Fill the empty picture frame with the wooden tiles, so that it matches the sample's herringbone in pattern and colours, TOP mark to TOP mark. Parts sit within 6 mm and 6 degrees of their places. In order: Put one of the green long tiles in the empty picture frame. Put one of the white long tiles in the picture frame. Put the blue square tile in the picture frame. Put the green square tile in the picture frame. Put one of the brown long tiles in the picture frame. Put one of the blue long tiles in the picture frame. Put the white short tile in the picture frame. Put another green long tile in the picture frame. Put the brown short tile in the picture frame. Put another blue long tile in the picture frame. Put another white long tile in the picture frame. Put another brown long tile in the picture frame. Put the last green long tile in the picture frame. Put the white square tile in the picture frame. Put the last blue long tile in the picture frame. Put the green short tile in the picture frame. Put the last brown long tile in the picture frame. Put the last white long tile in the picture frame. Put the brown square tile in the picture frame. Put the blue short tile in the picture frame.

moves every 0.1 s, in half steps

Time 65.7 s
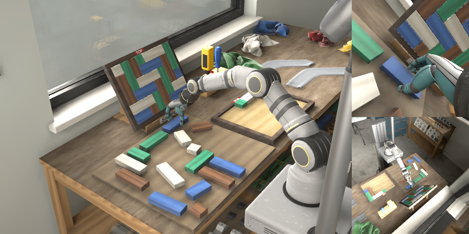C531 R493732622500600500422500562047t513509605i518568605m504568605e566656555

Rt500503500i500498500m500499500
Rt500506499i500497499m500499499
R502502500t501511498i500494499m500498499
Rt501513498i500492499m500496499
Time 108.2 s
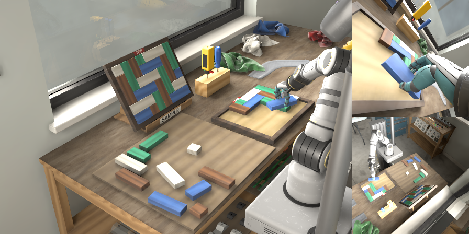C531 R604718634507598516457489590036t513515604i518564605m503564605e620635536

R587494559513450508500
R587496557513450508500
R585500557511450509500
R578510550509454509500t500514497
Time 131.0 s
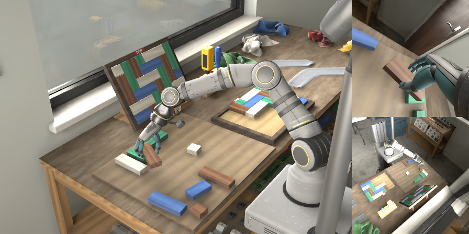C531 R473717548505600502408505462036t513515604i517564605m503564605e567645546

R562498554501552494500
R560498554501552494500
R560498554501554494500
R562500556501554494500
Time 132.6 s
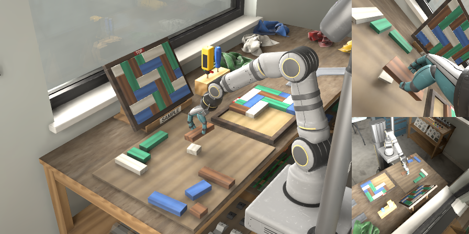C531 R516717584507599492429511569036t513515605i518564605m503564605e584628526

R588498565505552503500
R590500564505552503500
R592500564506552503500
R594500566506554503500
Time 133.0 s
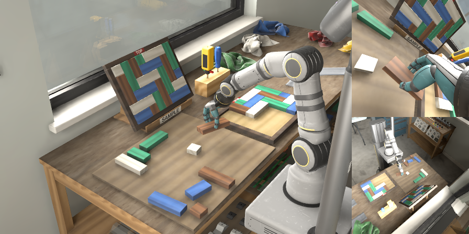C531 R530717594503600493451508587036t513515605i519564605m503564605e586627524

R596498565508554501500
R598498567508552501500
R598498567510552501500
R600500569512552500500
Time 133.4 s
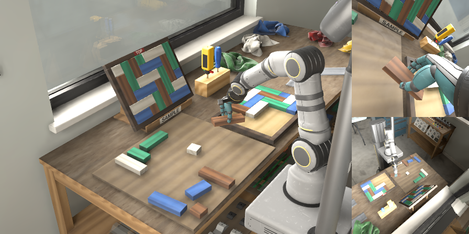C531 R545717604500600497478503597036t513515605i519564605m503564605e586626524

R602500569512552500500
R604500568514552500500e497506519
R604498568514552500500
R607500570516552498500
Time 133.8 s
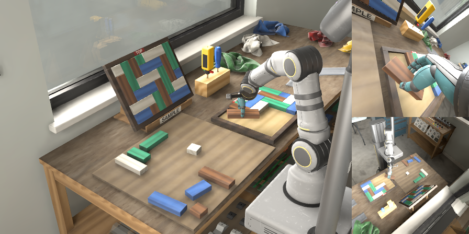C531 R561717615500600503506497600036t513515605i519564605m503564605e586627526

R609500570516552496500
R609500572517552494500
R611498571517552494500t502514497
R611498571517550494500
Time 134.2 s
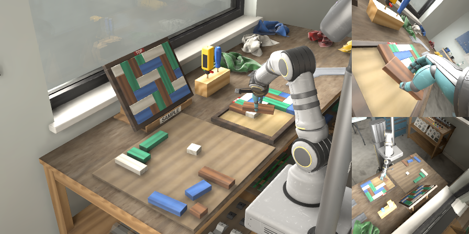C531 R578717626504599511533488594036t513515605i519564605m503564605e583630532

R615500573519550491500
R611506570519548489500
R589524556515538490500
R560538540509526493500
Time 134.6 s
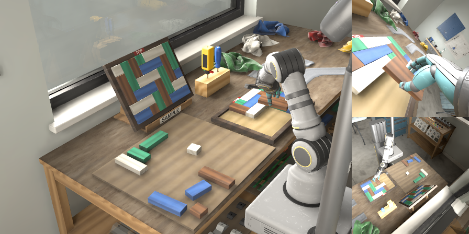C531 R596718637512598518555478581036t514515605i519564606m503564605e578635540

R533536522505514495500
R516524510
hold
hold
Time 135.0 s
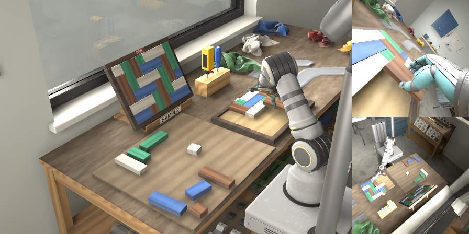C531 R600723640516597519559475577036t514515605i519564606m503564605e575639544

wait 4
R498500500
hold
hold
R506514497498502500500
R509526493496502499500
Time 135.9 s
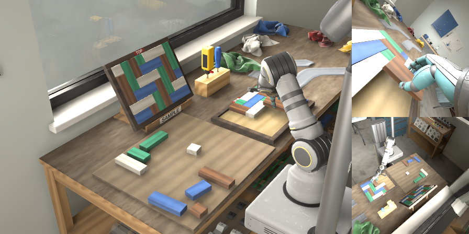C531 R600723640516597519559475577036t514515605i519564606m503564605e575640544

R511536492
R507536495
R502530500
R500522500t500510498i499494499m500496499
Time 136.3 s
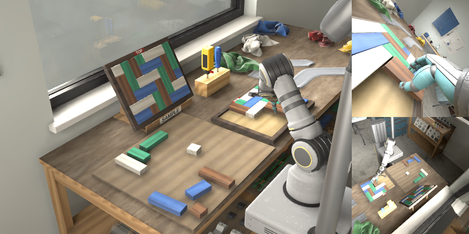C531 R601729639516597518560476577036t514516605i519564606m503564605e573642546

R500514500t500503500i500498500m500499500
R500510500t500499500i500501500m500501500
R502508502t500498500
R503502504t500498500i500501500m500502500
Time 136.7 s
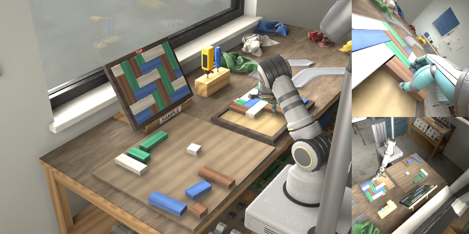C531 R601731639516597518560476577040t514514605i519566606m503566605e572643547

R507498509t500498500i500502500m500502500
R510498513t500494500i500506500m500505500
R512498516i500507500m500504500
R512500516t499496500i500509500
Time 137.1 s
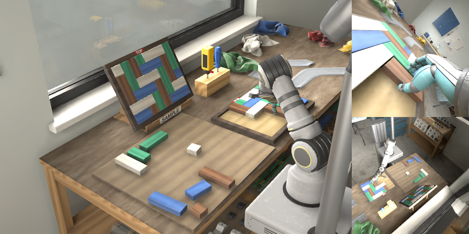C531 R602730640516597518559476577047t514509605i518567606m503570605e573644548

R510502513t499499500i499506500
Ri499500500
R502500502i500498500
Ri500498500
hold
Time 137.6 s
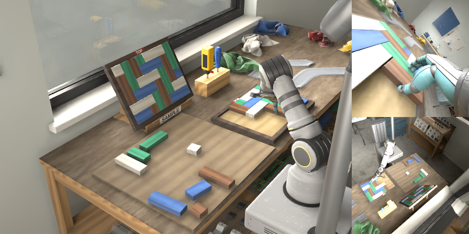C531 R604731642516597518560476577051t513507605i518571606m503571605e573644549

hold
R498474498
R489448493500498500500i500501500m500501500
R459434483500492502500e526452458
R425438470498482502500t500500499
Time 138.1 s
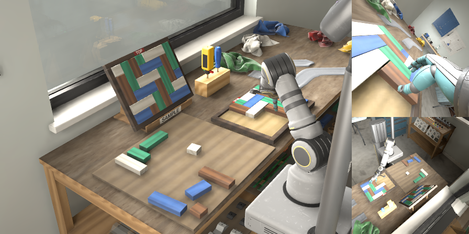C531 R602725641516597518559476577051t513508605i518571606m503571605e575641546

R391456459494472503500t500499500
R370476451494466503500t500499500
R359490447492462503500
R355498445493462505500
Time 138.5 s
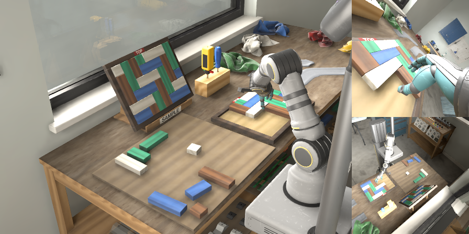C531 R584720634512598518546479586052t513507604i518572606m503572605e576634538

R355500445493460505500
R355500445492458503500
R355500445492456503500
R353498446492456503500
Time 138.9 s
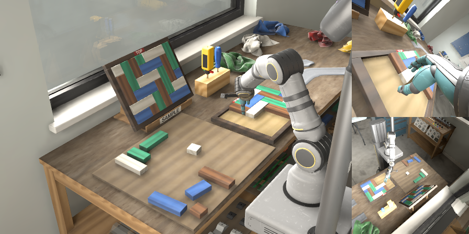C531 R561720625506599516526483595052t513507604i518572606m503572605e575632532

R355498445490454503500
R355498445490452503500
R355500445492450501500
R355500445492450501500
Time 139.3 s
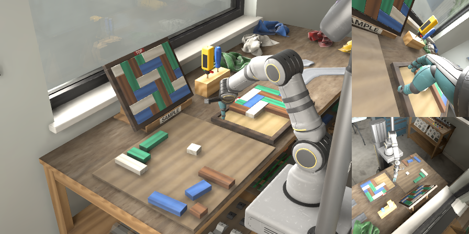C531 R538719617501599512501488599052t513507604i518572606m503572605e574632530

R355500447492448501500
R357498447492448501500
R360498449492446499500
R364498450492446499500
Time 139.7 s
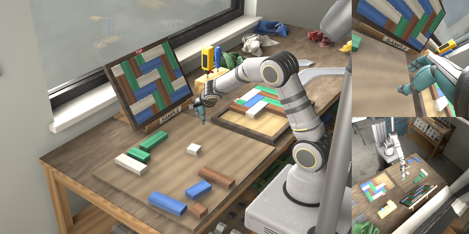C531 R515719608499600508474492596052t513507604i518572606m503572605e571633531

R366500452492446499500
R370500453494446499500
R375498455494446499500
R377498456494446499500
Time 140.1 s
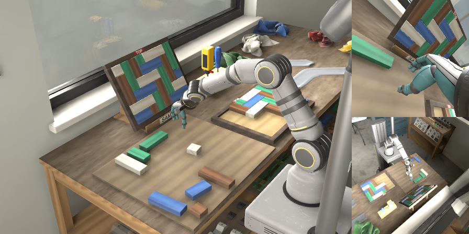C531 R495720600499600504447496585052t513507604i518572606m503572605e567638536

R379502456494446499500
R383508458494448499500
R407528466496460499500e470560545
R436544479498472498500
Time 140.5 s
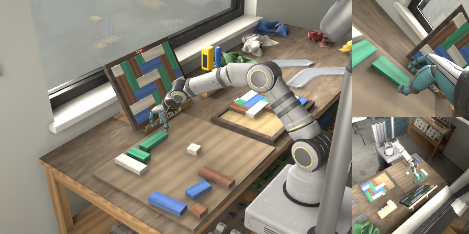C531 R476721593500600500426500567052t513507604i518572606m503572605e563646544

R466542489
hold
hold
hold
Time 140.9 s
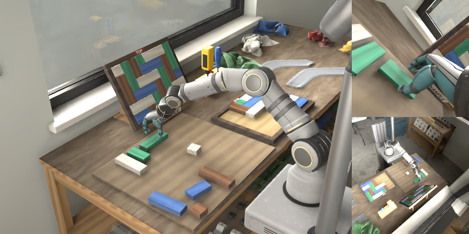C531 R472726592500600500422500562052t513507604i518572606m503572605e560651546

hold
hold
R500512502
R500524502
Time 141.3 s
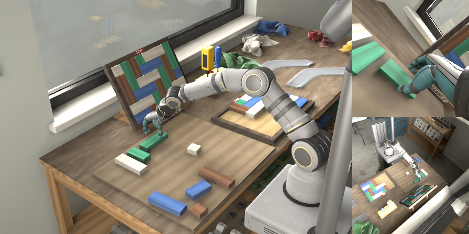C531 R472727592500600500422500562052t513507604i518572606m503572605e560651546

R498534502
R500534502t500503500i500498500m500497500
R500526502t500509500i500492500m500492500
R502518502t500512500i500489500m500489500
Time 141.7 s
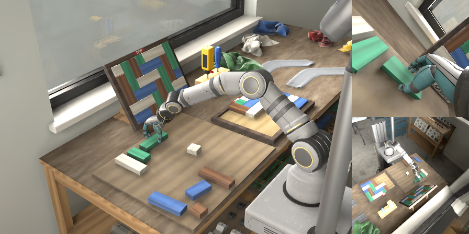C531 R472732592500600500422500562043t513512605i518567606m503567605e559653547

Rt500502500i500499500m500499500
Rt500506499i500498499m500499499
Rt501511498i500495499m500497499
Rt501513498i500492499m500495499
hold
Rt501513498i499491499m500494499
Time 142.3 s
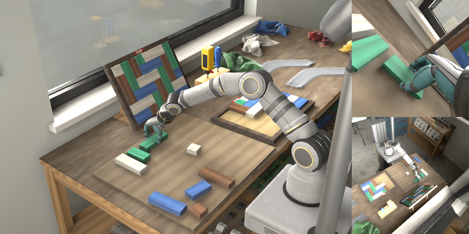C531 R472733592500600500422500562037t513515604i518565605m503565605e558653547

R500494500
R500472500
R502444502500502502500
R516416512500510502500
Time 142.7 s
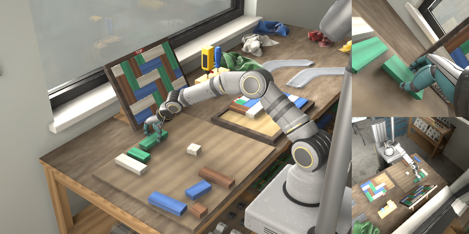C531 R472730592500600500422500562036t513515604i517564605m503564605e559652546

R533404522503520504500
R555424535503532504500
R573454546505542505500
R584482553507548505500
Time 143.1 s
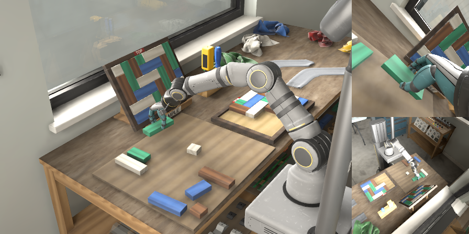C531 R479718597498600502431497573036t513515604i517564605m503564605e564644542

R591494556507552505500
R593498556509552505500
R596498555509554505500
R596498553509554505500
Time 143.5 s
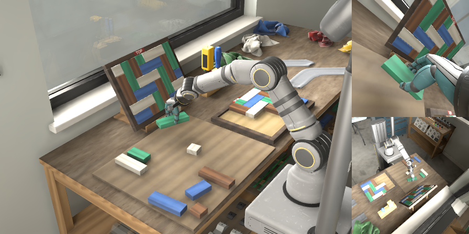C531 R493717605496600507454492588036t513515604i517564605m503564605e565639537

R598498551508554503500e505486477
R598498551510554503500
R600500549510554501500t500514498i500492499
R602500549510554501500
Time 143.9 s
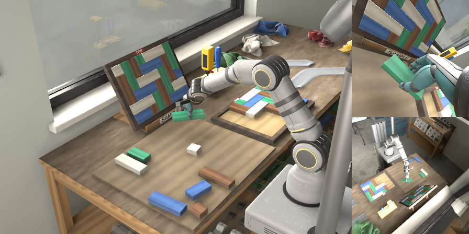C531 R508717614497599513482487597036t513515604i517564605m503564605e566637533

R603500546510554501500
R605498546510552499500
R605500544510552499500
R607500544510552497500
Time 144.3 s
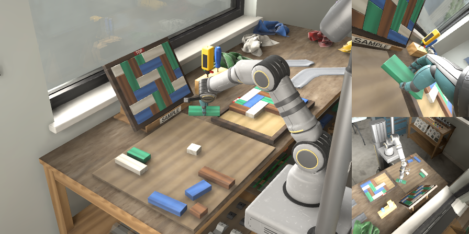C531 R524717621501598518510482598036t512515605i517564605m503564605e566637532

R609500541510554497500
R611500541510554497500
R610500539509554495500
R612502539509554495500
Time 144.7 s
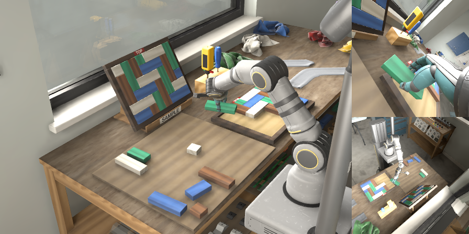C531 R542717627509597522537477590036t512515605i517564605m503564605e565638534

R608506538509552495500
R589524530507542495500
R563540520505528495500
R536538511502516498500
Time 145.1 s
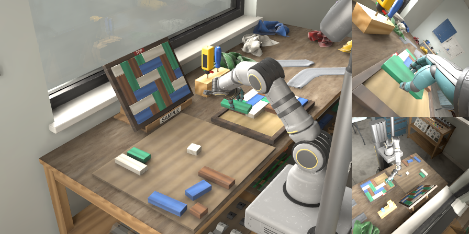C531 R557720633516596523557472577036t512515605i517564605m503564605e563642538

hold
hold
hold
R500500500
Re505498503
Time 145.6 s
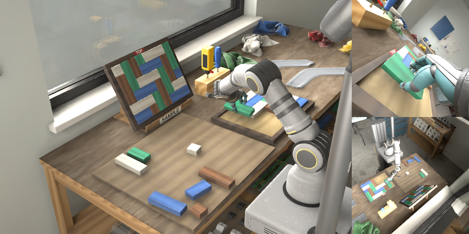C531 R559723633517596522559472575036t512515605i517564605m503564605e562644539

hold
hold
hold
hold
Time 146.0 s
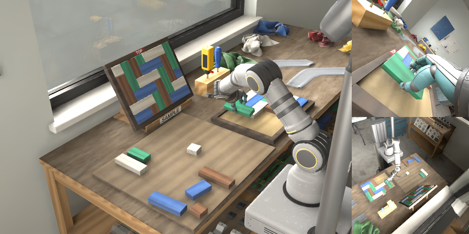C531 R559723633518596522559472575036t512515605i517564605m503564605e562643540

R500514502500500502500
R501528504499500504500
R499538504
R497538505
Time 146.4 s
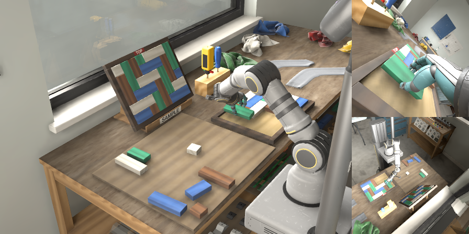C531 R558727633516596522560473576036t512515605i517564605m503564605e562645541

R495530505
R495520505t500510498i500494499m500496499
R497512505t500503500i500498500m500499500
Rt500499500i500501500m500501500
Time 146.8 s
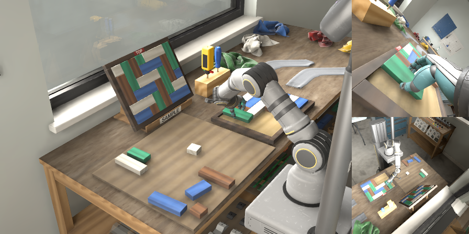C531 R558730634516596522560473576038t512514605i517565606m503565605e560647542

R503504504t500499500i500502500
R503502506t500499500i500502500m500502500
R507500509t500498500i500502500m500503500
R510498513t500494500i500505500m500506500
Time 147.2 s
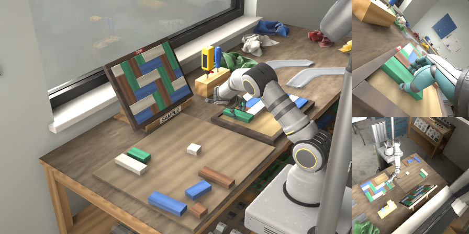C531 R558731635516596522560473576042t512512605i517566605m503567605e560648543

R514498514i500506500m500504500
R514500516i500506500
R510500511t501499500i500501500
hold
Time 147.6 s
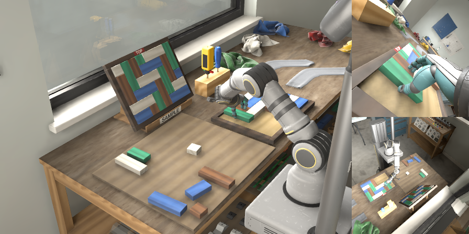C531 R560731637516596522560473576051t512507605i517571606m503571605e561648544

hold
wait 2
Rt500502500
R500486500
R498464498
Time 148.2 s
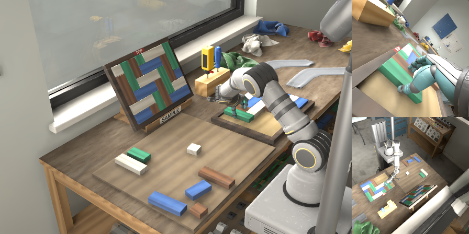C531 R560730637516596522560473576051t513507605i517571606m503571605e561648544

R486444484498500502500t500501499i500501500m500501500
R468436462496498503500
R447444437493496505500
R428464415491494505500t500499500
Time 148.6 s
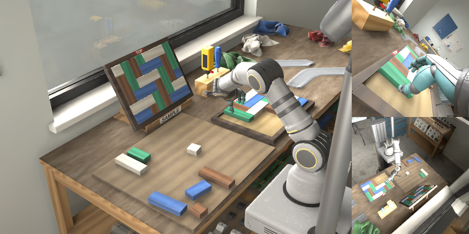C531 R555721631514597520559476577051t513508604i517572606m503571605e563642539

R416482401489492508500
R411494393487492508500
R410498389487492508500
R410498389487492508500
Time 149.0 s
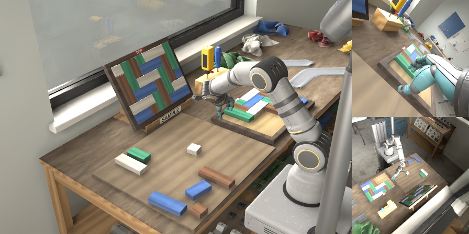C531 R541720614509599515557483581052t513507604i517572606m503571605e564637531

R410498391487492508500
R410498391487492506500
R408500392485492506500
R408500392485494506500e495496478
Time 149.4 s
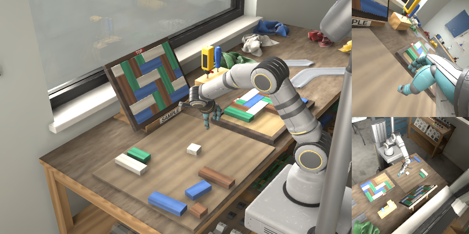C531 R527719597505600508553491584052t513507604i517572606m503571605e564635525

R410504391485494508500
R411508393487494508500
R425522409489494506500
R447538435
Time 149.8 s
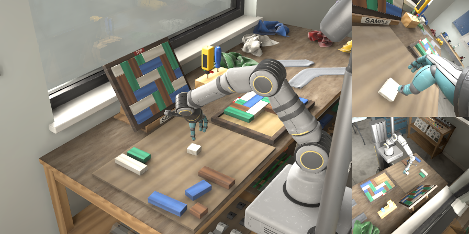C531 R513721581501600502551498586052t513507604i517572606m503571605e562636522

R468542462494496503500
R488532484
hold
hold
